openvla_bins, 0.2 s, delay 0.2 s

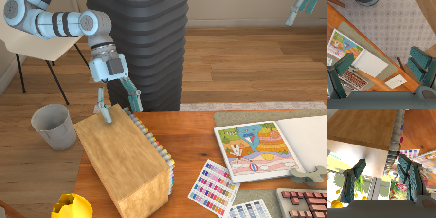R -110 7 598, 26 95 19, 77 -32 56, 77. L 437 -299 732, -1 67 74, 69 -54 49, 120. Camera 676, 1 -67 -74

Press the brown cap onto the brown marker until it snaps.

127 129 128 128 128 129 132 128 128 128 128 128 128 255
